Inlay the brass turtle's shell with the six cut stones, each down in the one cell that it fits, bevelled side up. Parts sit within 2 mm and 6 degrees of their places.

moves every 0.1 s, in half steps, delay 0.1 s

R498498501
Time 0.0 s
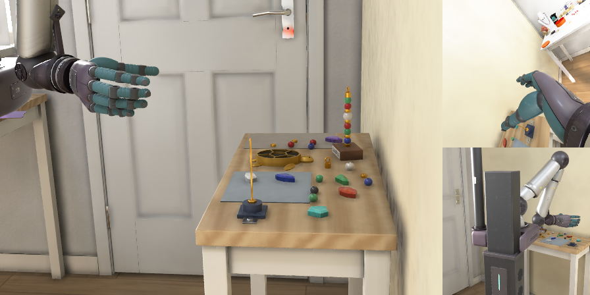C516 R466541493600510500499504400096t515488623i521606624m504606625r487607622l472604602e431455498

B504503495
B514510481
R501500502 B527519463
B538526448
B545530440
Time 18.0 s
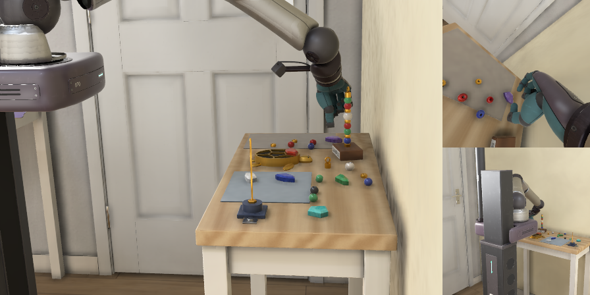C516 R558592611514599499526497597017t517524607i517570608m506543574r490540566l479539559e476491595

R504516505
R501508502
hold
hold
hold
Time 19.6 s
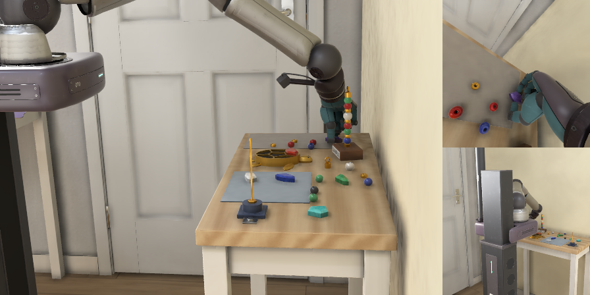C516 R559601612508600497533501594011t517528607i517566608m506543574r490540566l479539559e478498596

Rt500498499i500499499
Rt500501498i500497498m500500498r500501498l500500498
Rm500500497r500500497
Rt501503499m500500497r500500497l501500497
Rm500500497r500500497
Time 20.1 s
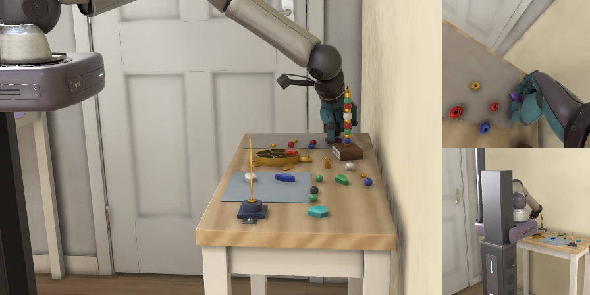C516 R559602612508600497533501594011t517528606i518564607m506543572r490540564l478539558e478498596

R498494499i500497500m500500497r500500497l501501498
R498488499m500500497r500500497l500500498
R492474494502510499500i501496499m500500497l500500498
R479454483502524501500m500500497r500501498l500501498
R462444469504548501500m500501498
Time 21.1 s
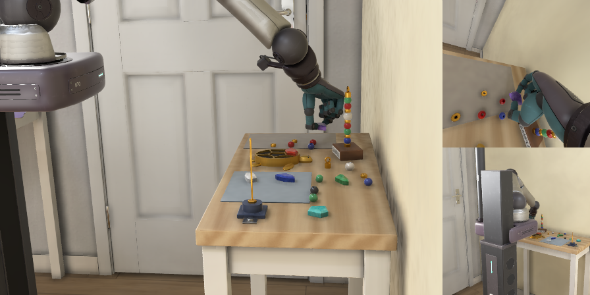C516 R546591603505600497578498563011t518528606i518564608m506545565r490542558l478541553e464475602

R409498430499608504500e424466553
R409500430497608503500
R409500430496608501500
R411500430494606502500
R415500435494602502500
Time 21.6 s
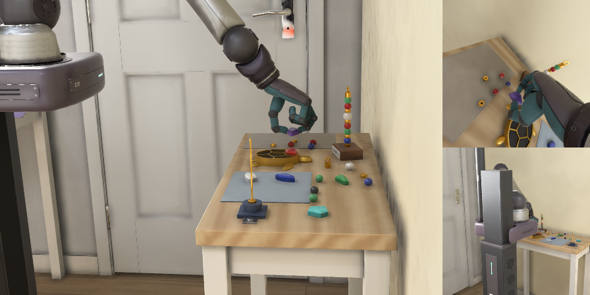C516 R529591589499600495600501494011t518528606i518564607m506545565r490542558l478541553e450470612

R423506443494592502500
R439512455494574502500
R458516470496550501500
R476516482498528501500
R489512491
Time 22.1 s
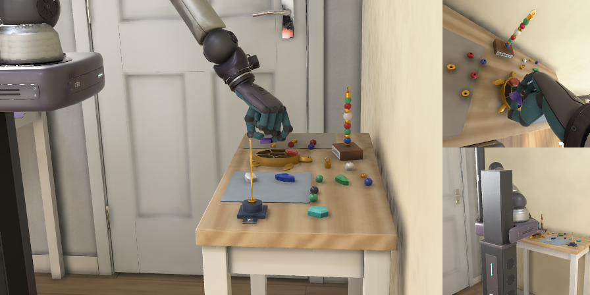C516 R516593579495600493583500444011t518528606i518564607m506545565r490542558l478541553e446469615

hold
R498504499
hold
hold
Rt499502499r499501500l500500499
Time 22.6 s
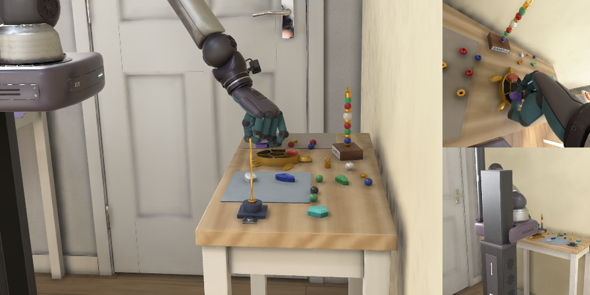C516 R515594579495600493581500441011t518528606i518564607m506545565r490542558l478541553e446470615

hold
hold
R500502500500498500500
R500506500500496500500
R500510500500494500500
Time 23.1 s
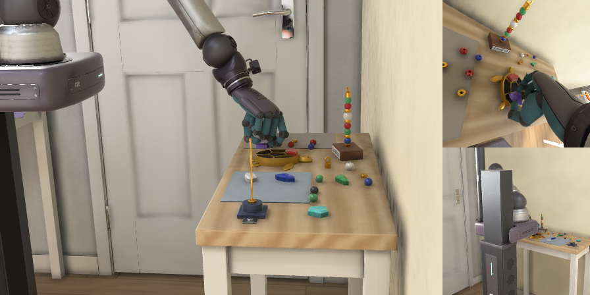C516 R515594579495600493581500442011t517528607i518564607m506545565r490542558l478541552e446471615

R498512501499494498500
R498512499
R498512499
R498508499500498500500
hold
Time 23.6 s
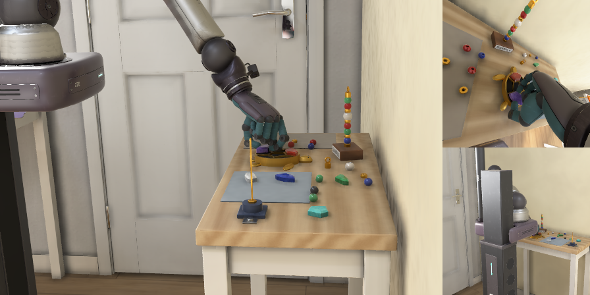C516 R515597579495600493583500444011t517528607i518564607m506545565r490542558l478541552e446474617

R498502499t500501500i500499500
Rt500499500i500501500
R499496498t500497500i500503500
R499490498
R499484498m500500501
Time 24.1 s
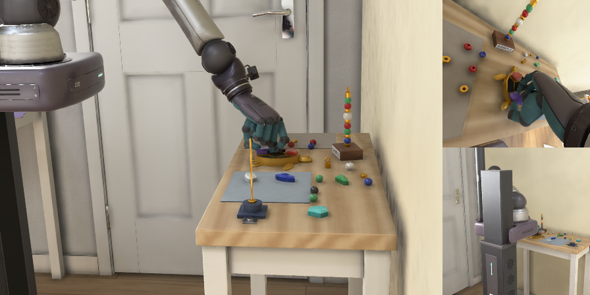C516 R515597579495600492583500445014t517526607i518566608m506545565r490542558l478541552e446474617

R498480499t500505500i500495500m500499510r500498509l501498508
Ri500495500
R498492499i500495500
R498504499i500496500
R498510499t500502500
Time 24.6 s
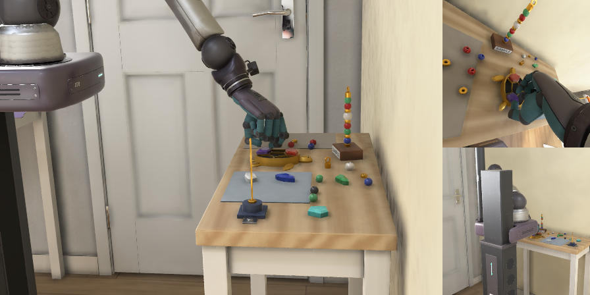C516 R515595579495600493583500444007t517531607i518562608m506543574r490540566l479539560e446472616

Rt500502500i500498500
Rt500503500
Rt500500499i500498499m500500499r500500499l500500499
Rt501501498i501496498m500500497r500500497l500500497
Rl501500497
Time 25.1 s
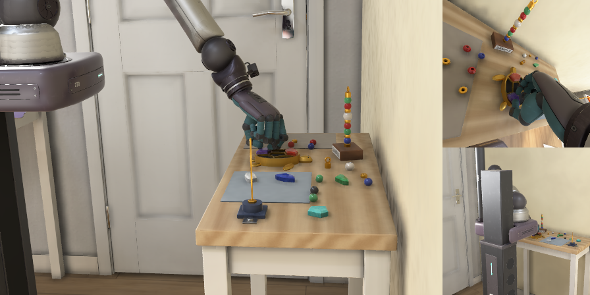C516 R515596579495600492583500444003t518533606i518560607m506543573r490540565l479539559e446473617

Rt500502499m500500497r500500497
R498496499501500498500t500501500
R497490497502500493500t499497501i499502500m500500501r500500501l500500501
R498480486503494489500t500492503i499507501m500500502r500500502
R503468468506488484500t499492502i498510502l500500503
R508466446507478479500i499507501m500500502r500500502l500500502
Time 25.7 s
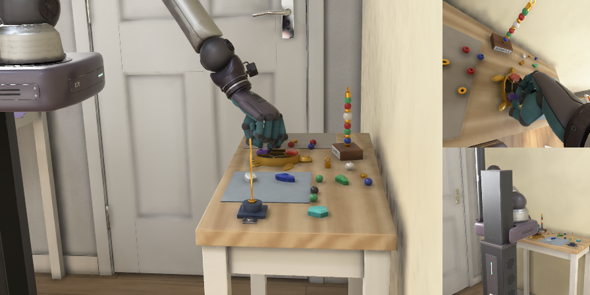C516 R516595578499600494584497446008t518529607i518563607m506543572r490540564l479539558e443474620

R511472428507466479500t500498499m500500502e479580550
R514480419503454480500
R516488417500442485500
R518492416497432490500
R519494413495422495500e594616471
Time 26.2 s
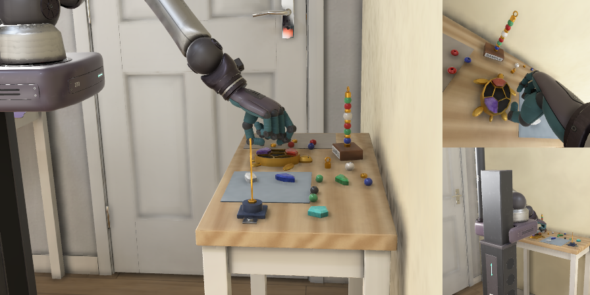C516 R519591564512599498595488470014t517526606i517568608m506543574r490540566l479539560e445493626

R519496413494412500500e621602436
R517498414491402507500e633594406
R514504419493400510500e631580390
R511514428494406514500e615570384
R507520444499422517500e588556400
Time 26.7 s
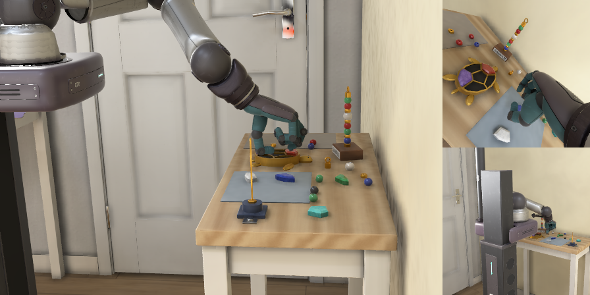C516 R523590547510600499594491532014t517526606i517568608m506543574r490540566l479539560e469512610

R506524463501446516500
R502520479500470515500
R501514489500486508500
R499508496
hold
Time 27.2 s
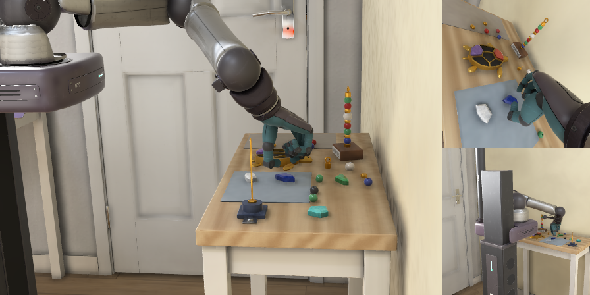C516 R524594541500600500581500559014t517526606i517568608m506543574r490540566l479539560e476517600

hold
hold
R498506499500502500500
R498514499
R498522499
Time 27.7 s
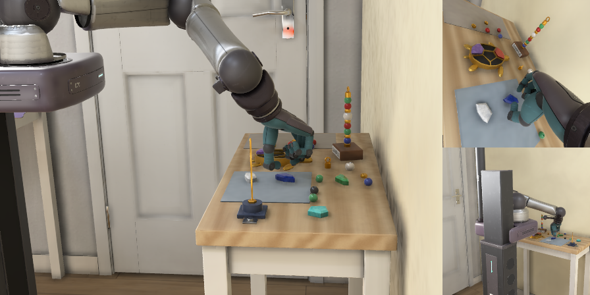C516 R524596541500600500581500559014t517526606i517568608m506543574r490540566l479539560e476518600

R499526498500502500500
R499526498
R499524498
R498516499
R498510499t500505500i501495500
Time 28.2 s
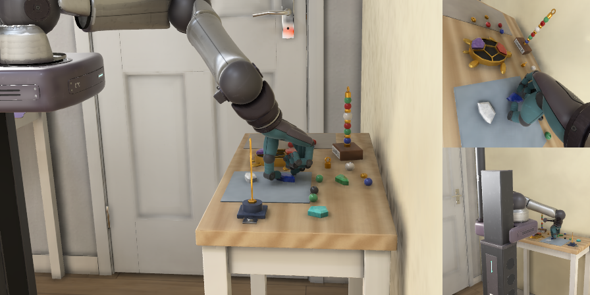C516 R524601541500600500581500558014t517526606i517568608m506543574r490540566l479539560e477520600

hold
R498502499i500495500
Rt500501500
Rt500499500i500498499
Rt500501499i501496498m500500497r500500497l501500498
hold
Rt501504499i501496499m500500497r500500497l501500497
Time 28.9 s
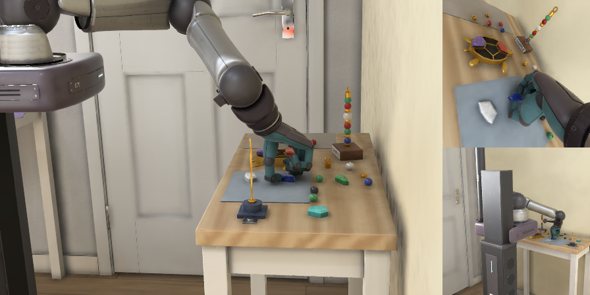C516 R524602541500600500581500558008t517530606i518563607m506543572r490540564l479539559e477520600

Rt500503499m500500497r500500497l501500497
R500498500i500496499m500500497
R500492500m500500497r500500497l500500498
R496480507500502500500m500500497r500501497l500501498
R491462521500504500500e482482526
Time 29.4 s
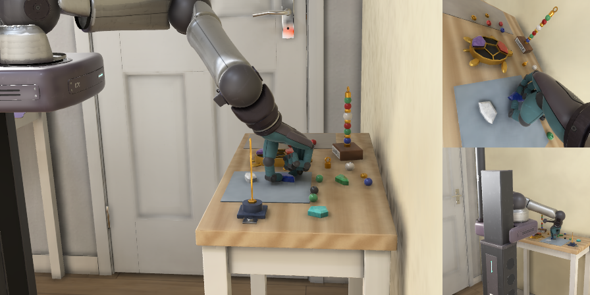C516 R524601541500600500582500558007t518530606i518563608m506543568r490540560l479539555e476520600

R484450546500508500500i501495498m500501498r500501498l500501499
R474446578500512500500
R467454603500516500500e417452594
R463470619500518500500m500500499r500501499l500501499e397454604
R464486614500516500500e398466589
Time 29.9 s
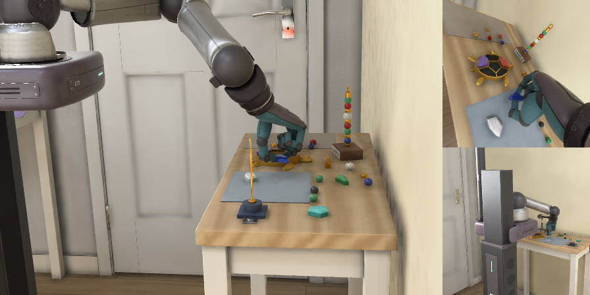C516 R520592554500600500585500552008t518530606i518563608m506544565r490541558l479540553e464511615

R468500600500514500500e408476572
R475508574502510499500e431484551
R484514546500508500500e456494529
R490514524e475506515
R496510509500502500500e490506507
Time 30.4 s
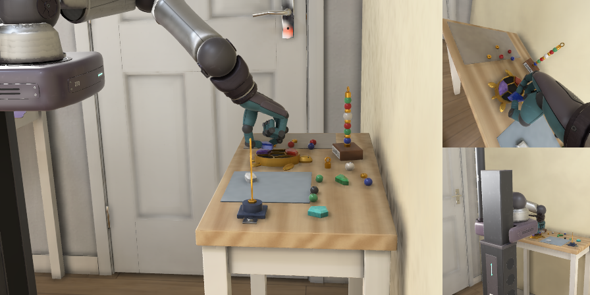C516 R516593571500600500589500545008t518530606i518563608m506544565r490542557l478541552e451508625

hold
hold
R498500499
R498500499
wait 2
R499502498500498500500
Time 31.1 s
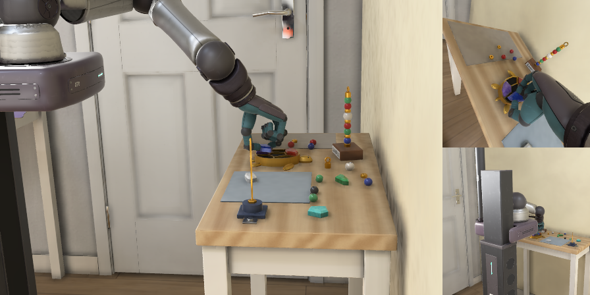C516 R515594572500600500590500544008t518530606i518563608m506544565r490542557l478541552e451509625

R499506498
R499512498500496500500
R500514500
R499512498
R499510498
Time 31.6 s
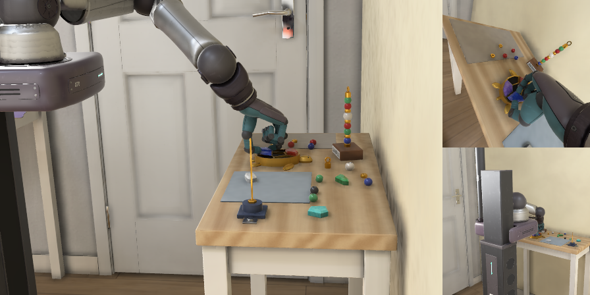C516 R516597572500600500589500546008t518530606i518563608m506544565r490542557l478541552e452511625

R499508498
Rt500502499i501496499
Rt500501500i500499500
R498500499t500499500i500501500
R498496499t500497500i500503500
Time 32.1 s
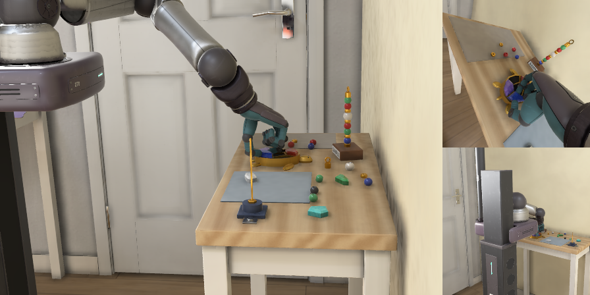C516 R516598572500600500589500546008t518530607i518563608m506544565r490542557l478541552e452511625

R498490499t500497500i500503500
R498484499t500498500
R498480499t500505500i500495500m500499510r500498509l501498507
hold
R499492498i500495500
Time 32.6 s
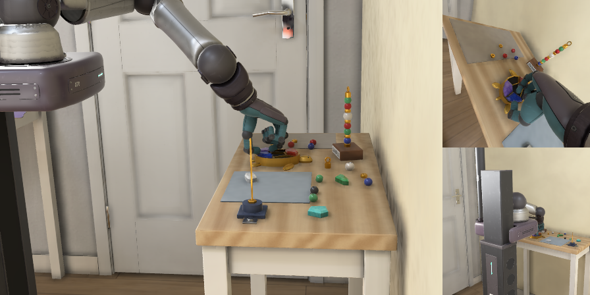C516 R516595572500600500589500546006t518531607i518562608m506543572r490540564l479539558e452509625

R499504498i501496500l500500502
R499508498t500501500e500514500
R498508499t500502500
R498504499t500501500
Rt500501499i500497499m500500499r500500499l500500499
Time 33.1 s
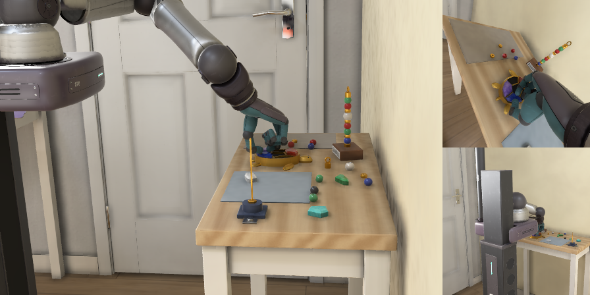C516 R516596572500600500589500546001t518534607i519558608m506543574r490540566l479539560e452511625

Rt500502498i500496498m500500497r500500497l500500497
Rl501500497
Rt500502499m500500497r500500497
Rt500500501i499504502m500500502r500500502l500500502
R498498499501500498500t500494502i498511503r500500502l500500502
R499494496502500491500t500491501i498516502
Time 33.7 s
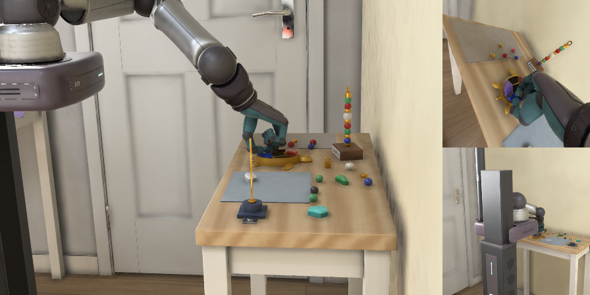C516 R516596571500600500589500546000t518536605i519556606m507543572r490540564l479539558e452511625

R504488493501500481500i498515501r500500501l500500501
R520474474500502471500i499508500
R539460454500502463500i500499500e521518488
R563458430501504460500i501496500
R581464413502504462500i500496500e568536447
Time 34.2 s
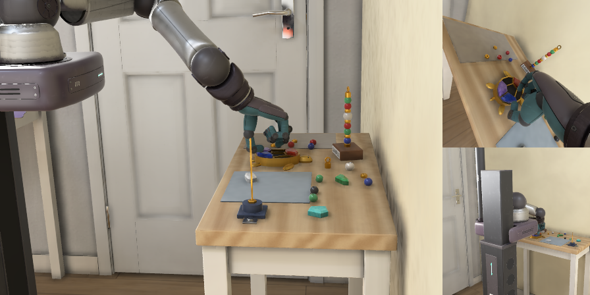C516 R520592567516599500588486545014t518527606i517570608m507543574r490540566l479539559e454513623

R592476405503504472500i500498500e581532433
R596488400502504485500e587528419
R598498399502504499500e588520408
R597506402502504514500e584514401
R588518413499504527500
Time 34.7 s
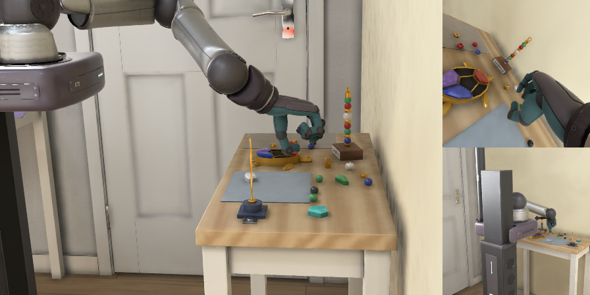C516 R539589549528596501587474543012t518527606i517567608m507543574r490540566l479539559e471518607

R573526427500504537500
R550530450499504540500
R531526468498502538500
R512518484
R504510493498500513500
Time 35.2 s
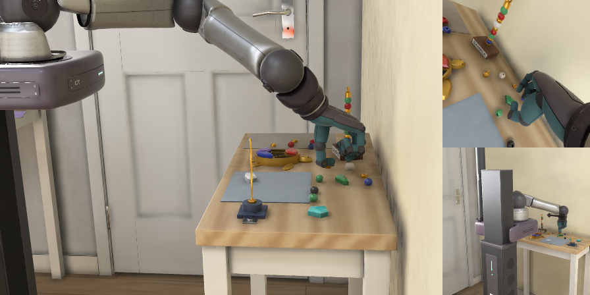C516 R551594537504600501591496541012t518527606i517567608m507543574r490540566l479539559e481519593

R499504496
hold
hold
R498500499
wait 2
R499506498500502500500
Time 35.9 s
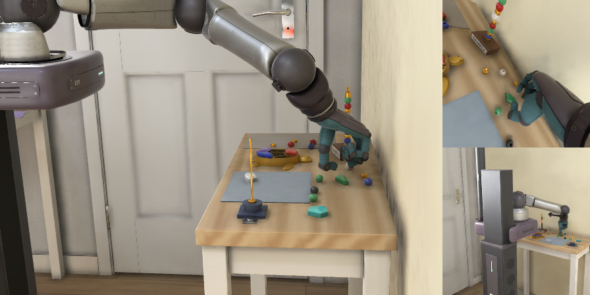C516 R551596537500600500591500541012t518527606i517567608m507543574r490540566l479539559e481519592

R499512498
R499522498502504499500e499520498
R498526499
R498526499
R500522500500502500500
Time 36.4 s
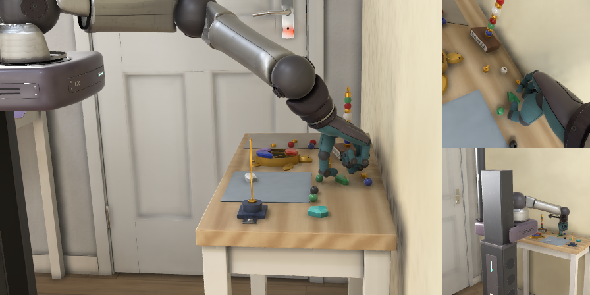C516 R551600537500600500592500539012t518527606i517567608m507543574r490540566l479539559e481522592

hold
R498510499t500504500i501495500
R498504499
R498502499i501495500
Rt499502500i500495500
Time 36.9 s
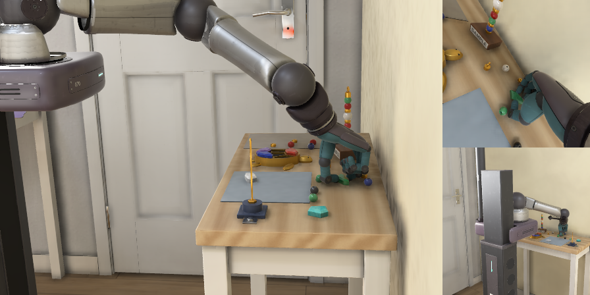C516 R551602537500600500592500539007t518531606i518562608m507543574r490540566l479539559e481523592

Rt500498500i500499499
R498500499t500500499i500498498m500500499r500501499l500500499
Rt501502499i501497498m500500497r500500497l501500497
Rt500504499
Ri500497499m500500497r500500497l501501497
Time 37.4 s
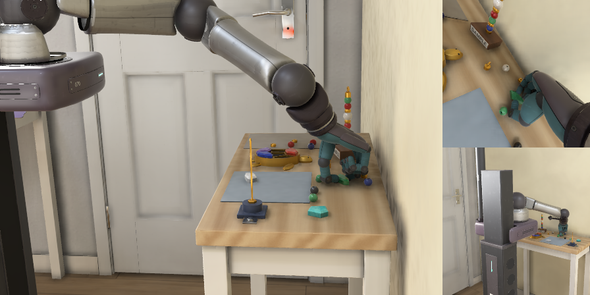C516 R551602537500600500592500539006t518531606i518561607m507543571r490540564l479539557e481523592

Ri500496499m500500497r500500497l500500498e503484497
Rm500500497r500500497l500500498e511452487
Rm500500497r500500497l500500498e521422471
Re521402459
Rm500500497r499501498l500501499e521398448
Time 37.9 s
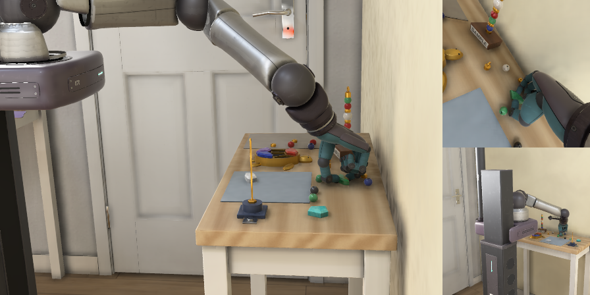C516 R551602536500600500592500538005t518532606i518561608m507543567r491540559l479539554e483513589

Re517404443
Re515410435
Rm500501499r500501499l500501499e511416430
Re507422429
R498490501
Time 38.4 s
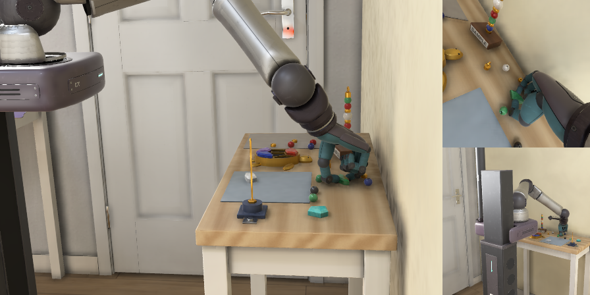C516 R551602536500600500592500539005t518532606i518561608m507544564r490541558l478541552e486495576

R497480503500504500500
R489462512500516500500
R478446525500534500500
R463442544500560500500
R450448560500582500500
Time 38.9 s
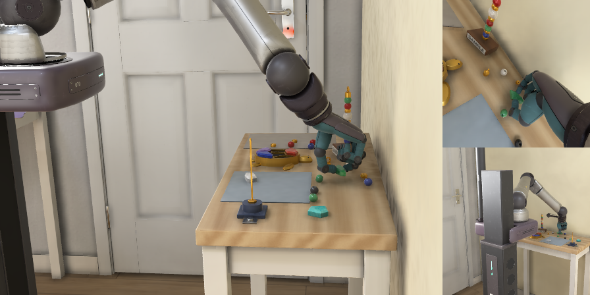C516 R549595540500600500597500524005t518532606i518561608m507544564r490541558l478541552e481483579

R441466569500596500500
R433480573500602500500
R432492575500606500500
R432496575500606500500
R432500575500606500500
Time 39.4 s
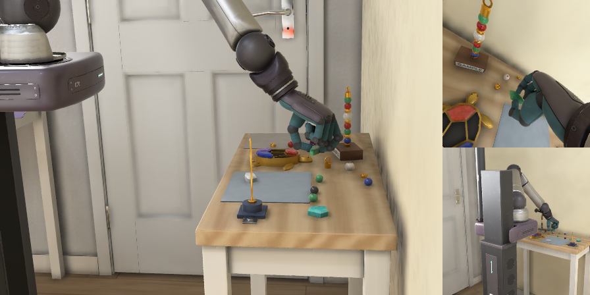C516 R537591554501600501590500457005t518532606i518561608m507544564r490541558l478541552e466471596

R432502575501604502500e459472524
R439506569501594502500e476486517
R448510558499580502500e487500514
R462514542499558502500
R476518526499536502500
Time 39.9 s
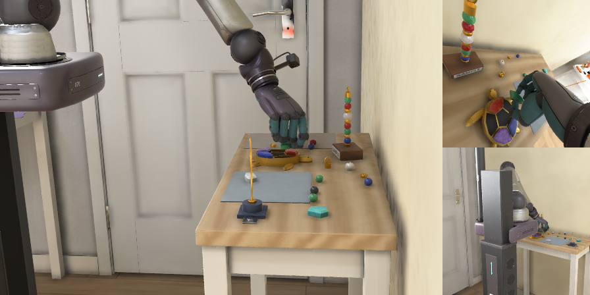C516 R526592567500600500549500413005t518532606i518561608m507544564r490541558l478541552e460468601

R487514514500518500500
hold
R496504501
hold
hold
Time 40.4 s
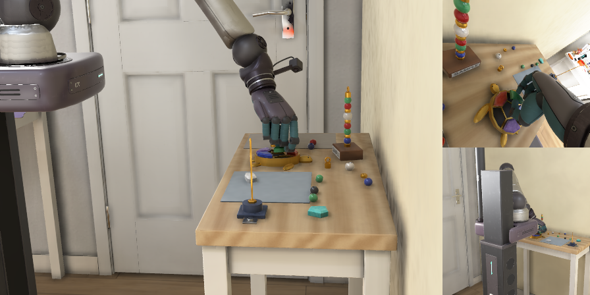C516 R525594569500600500542500409005t518532606i518561608m507544564r490541558l478541552e460470603

R499500498
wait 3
R498502499500502500500
R498506499500506500500
R498510499
R498512499502506499500
